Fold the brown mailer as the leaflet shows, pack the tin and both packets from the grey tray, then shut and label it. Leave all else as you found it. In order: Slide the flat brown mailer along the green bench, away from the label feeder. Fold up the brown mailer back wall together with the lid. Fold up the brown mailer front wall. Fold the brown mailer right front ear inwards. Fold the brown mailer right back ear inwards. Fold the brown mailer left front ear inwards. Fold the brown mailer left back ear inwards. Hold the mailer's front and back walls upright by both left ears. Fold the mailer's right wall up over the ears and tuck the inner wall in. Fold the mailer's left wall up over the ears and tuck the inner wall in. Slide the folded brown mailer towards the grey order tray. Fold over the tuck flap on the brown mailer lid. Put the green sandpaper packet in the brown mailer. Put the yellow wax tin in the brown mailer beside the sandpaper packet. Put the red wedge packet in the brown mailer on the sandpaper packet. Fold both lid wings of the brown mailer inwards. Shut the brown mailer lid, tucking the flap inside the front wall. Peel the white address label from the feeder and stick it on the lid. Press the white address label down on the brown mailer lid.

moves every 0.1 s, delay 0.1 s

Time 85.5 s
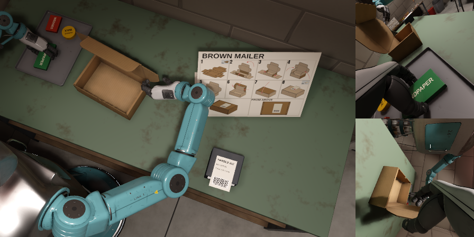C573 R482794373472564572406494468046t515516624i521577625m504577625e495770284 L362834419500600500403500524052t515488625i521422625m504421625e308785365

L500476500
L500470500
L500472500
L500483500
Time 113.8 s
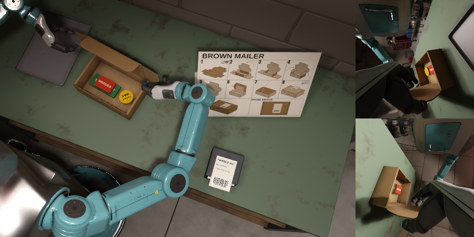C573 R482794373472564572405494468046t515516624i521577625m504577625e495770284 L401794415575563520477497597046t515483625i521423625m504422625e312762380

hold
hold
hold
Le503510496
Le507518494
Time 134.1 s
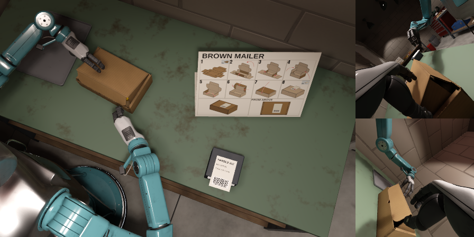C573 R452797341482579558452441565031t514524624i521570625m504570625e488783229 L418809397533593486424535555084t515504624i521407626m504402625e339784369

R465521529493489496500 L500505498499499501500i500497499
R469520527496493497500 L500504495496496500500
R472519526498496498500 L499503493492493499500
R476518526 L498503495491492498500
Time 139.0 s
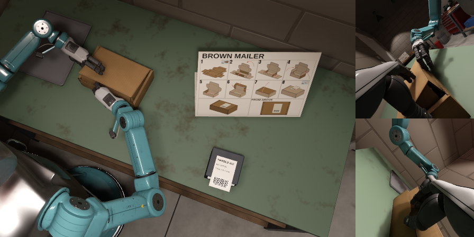C573 R430817369476586545433451556031t515524624i521570625m504570626e478797267 L417813394534593484418538543086t514505624i521404625m504405625e335789365

Lt501503499
Lt501507499i501495500
Lt501505499
L500500499501501501500t500501500i500498500
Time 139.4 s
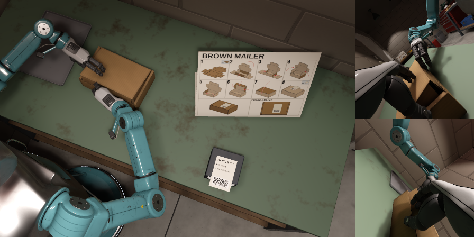C573 R430817369476586545433451556032t515524624i521570625m504570626e477797267 L417814394532594485417535544084t515502624i521403626m504403625e335789365

R498499496 L499500499503501505500
R496497492 L497500500505500508500
R497492487e500502490 L497501499505500508500
R501486482 L497502499505501506500i501502500
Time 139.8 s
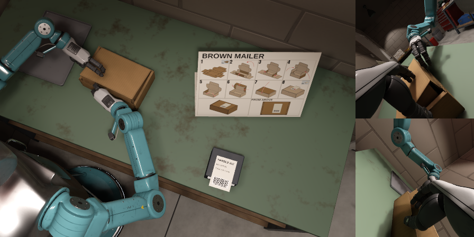C573 R429816367476586545433451556032t515524624i521570625m504570626e478797266 L417814394526596489416529546087t515504624i521400625m504403625e335788366

R509477477501501501500 L498507499504503504500i501504500
R518472472502503501500 L498512498503503502500i501505500
R531472467504507503500 L499516498502503501500i501505500
R541475464505510504500 L499516499502502501500
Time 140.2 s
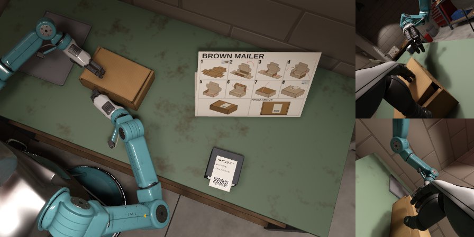C573 R433807358476585547435450557032t515524624i521570625m504570626e482795257 L416816394521598493416521549087t515504624i521401625m504402625e335787367

R547479461506511505500 L500512499i500503501
R548483461507511505500e514462435 L500506500i500500501m501502501
R545490462507511504500e507460439
R543496465506511504500 Li499499500
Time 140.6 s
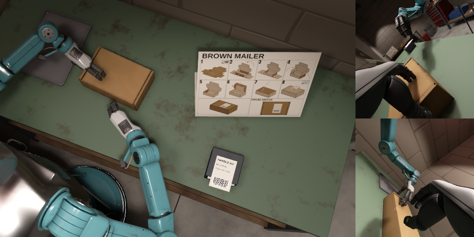C573 R451798342479579558447441561032t515524624i521570625m504570626e490783232 L415820394520598494417520551086t515504624i522404625m504402625e335788366

R544500466506511504500 Li499499500
R548501463506512504500 Lm501503501
R551502459507512504500 Li500499500
R552502457507513504500
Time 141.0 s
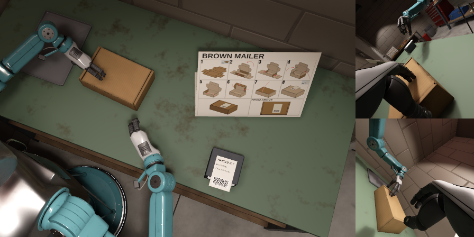C573 R469796328484572567460433562032t515524624i521570625m504570626e481778211 L415820394521598494417521551086t515504624i521403625m504402625e335788366

R551503458507513504500e455517483
R551504458507513505500e465512490 Lm501504500
R551504458507513505500e473511496
R550505458507513505500e480510500
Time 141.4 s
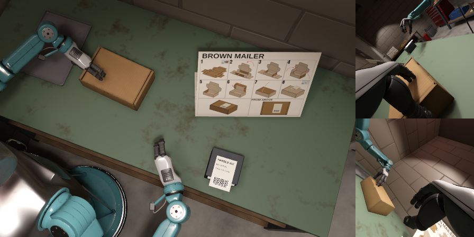C573 R490796310492564576476424561032t515524624i521570625m504570626e462785203 L415820394521598494417521551086t515504624i521403625m504402625e335788366

R550507458507512504500e488509503
R551510458507512504500e494509506
R549514460506513505500e499509509 Lm501504501
R545518462506512505500e503508511 Lm501505501
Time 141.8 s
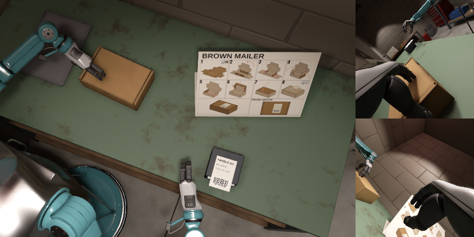C573 R512798293502556583490417556032t515524624i521570625m504570626e457789203 L416820394521598494417521551086t515504624i521403625m504402625e335788366

R540523467506511504500e506511516
R534528472505509503500e508512518
R527534478503507503500e510511520
R522538482502506502500e512512525
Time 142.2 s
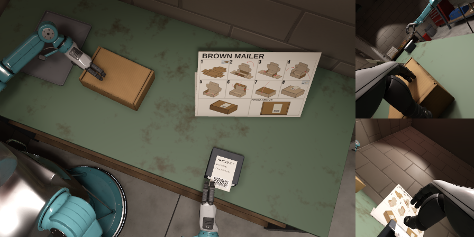C573 R529806279511549587503413549032t515524624i521570625m504570626e459793209 L416820394521598494417521551086t515504624i521403625m504402625e335788366

R514530489502504501500e510509521
R505515496e505504510 Lm500505501
hold
R500500500
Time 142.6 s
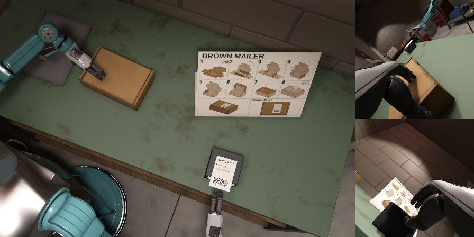C573 R535817274515546587507411545032t515524624i521570625m504570626e463796217 L416820394521598494417521551086t515504624i521403625m504402625e335788366

Lm501506501
R501501503 L500501500
R504504512 L500493500
R507505521 L500483500501500502500t500498500i500502500m500505500
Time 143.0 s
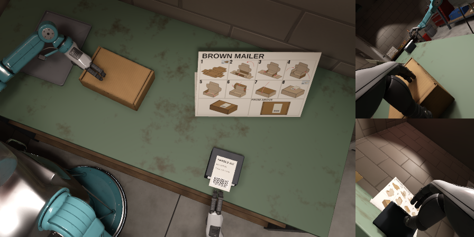C573 R535818275515547587507412546032t515524624i521570625m504570626e463796217 L416820394521598494417521551085t515504624i521403625m504404626e335788366

R508504523 L502477501501498501500t500495501i500503501m500499500
R506502519 L503478502501496502500t500492501i500505501m499499500
R503500511 L506479504501490503500t500498500i500502500m500501500
L510480506502485504500t500498499i500501499m500504499
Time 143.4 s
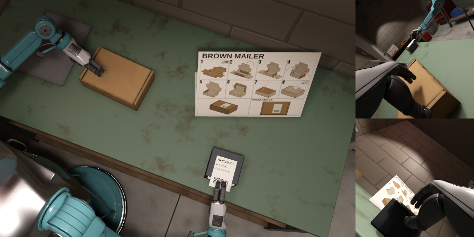C573 R538819284515547587507412546032t515524624i521570625m504570626e466798223 L416811394518598497414517548077t515498625i521407626m504406626e335786368

L513482509503479505500t500499499i500501499
L516483511504474507500t500497500i500503500m500505500
L519485513504469508500t500495500i500505500m500504500
Rt500503500i500497500m500496500 L518488513504470508500i500505500
